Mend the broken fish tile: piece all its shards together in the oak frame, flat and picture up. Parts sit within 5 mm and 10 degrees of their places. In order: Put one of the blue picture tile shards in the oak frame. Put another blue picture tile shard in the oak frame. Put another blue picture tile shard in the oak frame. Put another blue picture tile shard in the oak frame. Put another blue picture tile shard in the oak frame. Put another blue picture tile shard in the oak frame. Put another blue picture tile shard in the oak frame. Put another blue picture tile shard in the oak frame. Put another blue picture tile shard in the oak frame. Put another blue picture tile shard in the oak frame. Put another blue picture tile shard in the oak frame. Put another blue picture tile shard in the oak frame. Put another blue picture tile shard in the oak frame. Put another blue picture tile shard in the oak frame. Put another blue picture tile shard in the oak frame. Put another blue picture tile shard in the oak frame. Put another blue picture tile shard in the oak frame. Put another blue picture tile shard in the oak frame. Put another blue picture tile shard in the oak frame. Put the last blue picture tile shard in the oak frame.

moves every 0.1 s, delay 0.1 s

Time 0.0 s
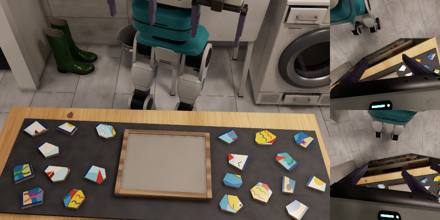C550 R476659484500600500593500463128e421605533 L542667467500600500593500463128e608609503

hold
B504500500
B516500500
B531500500
B544500500
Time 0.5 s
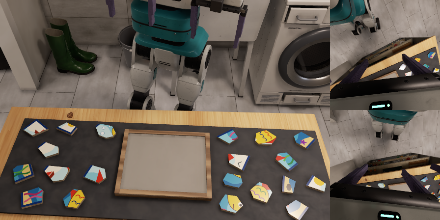C550 R475658481500600499593500463128e420605531 L541667463500600500593500463128e607609500

B552500499
B555500499
B554500500
B548500500
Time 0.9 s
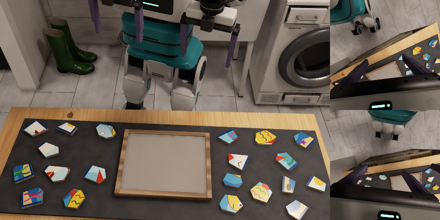C550 R466659458500600500593500463128e411605510 L532667441500600500593500463128e598609479

B539500500
B525500500
B510500500
hold
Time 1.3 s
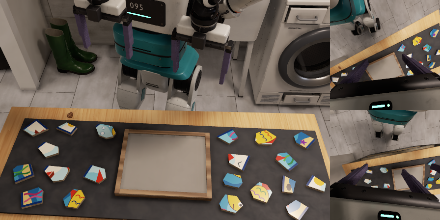C550 R460659444500600500593500463128e405605494 L526668426500600501593500463128e592609463

hold
hold
hold
hold
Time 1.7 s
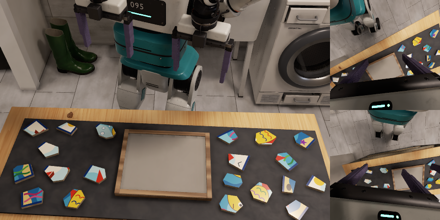C550 R460659445500600500593500463128e405605494 L526667427500600500593500463128e592609463

hold
hold
B500500505
B501500514
B503500524
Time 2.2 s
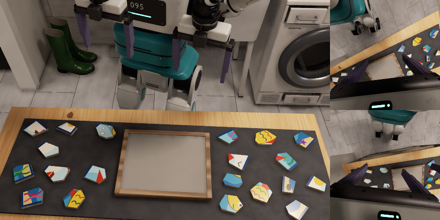C550 R461659444500600500593500464128e405605493 L527667427500600500593500464128e592609463

L501500500 B504500534
B505500544
R501500500 B505500553
B506501560
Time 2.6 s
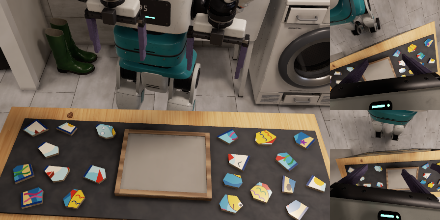C550 R471659440500600500597500475128e409605483 L539667431500600500597500476128e598609472

R501500500 L501500500 B507501566
B508500570
B508500574
L500500501 B508501576
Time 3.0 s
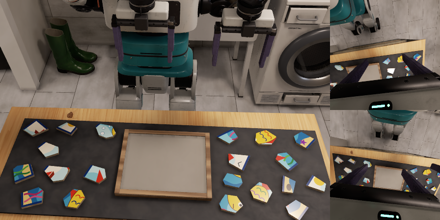C550 R490659434500600500600500496128e420605464 L559667439500600500600500496128e607609492

B508501577
B507501576
R500500500 B507500574
B507500571
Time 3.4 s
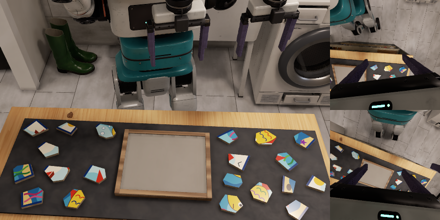C550 R513659433500600500598500520128e438605445 L578668455500600500598500520128e613609517

B507500566
B506501559
B506501551
B505500543
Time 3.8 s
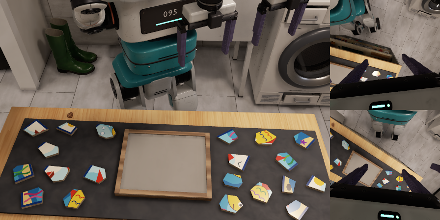C550 R531659436500600500592500539128e456605433 L591668470500600500592500539128e613609540

L499500499 B503500534
B502500523
R499500500 B501500513
L500500499
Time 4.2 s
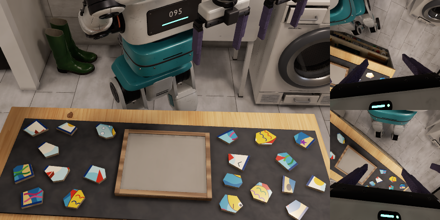C550 R540659439500600500588500548128e466605428 L596668478500600500588500548128e610609551

R499500499
hold
hold
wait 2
L502500499499500500500
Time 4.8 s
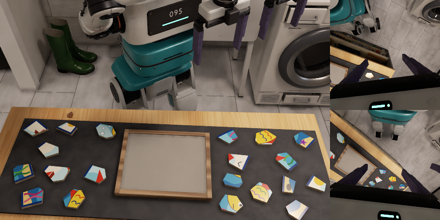C550 R540659439500600500588500548128e467605427 L596668478500600500588500548128e610609551

L505501496497500499500
L509502492495500498500
L512503489493501497500e501503506
L516503486491501496500e501504508
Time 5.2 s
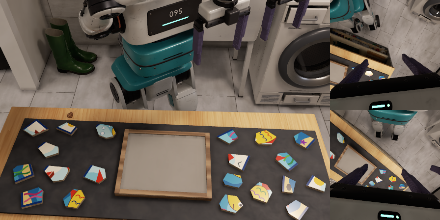C550 R540659439500600500588500548128e467605427 L598668476501600496588501548128e611610552

L521503484490501495500e502506510
L525502481488502494500e503508511
L527501478485503492500e504511513
L530498476483504491500e504512515
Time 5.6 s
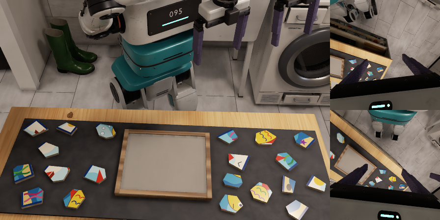C550 R540659439500600500588500548128e467605427 L607669469508598480589502546128e612612556

L531496475483505490500e504514515
L532493473482506488500e505516515
L531489471480508486500e505518516
L529485471479510484500e505520516
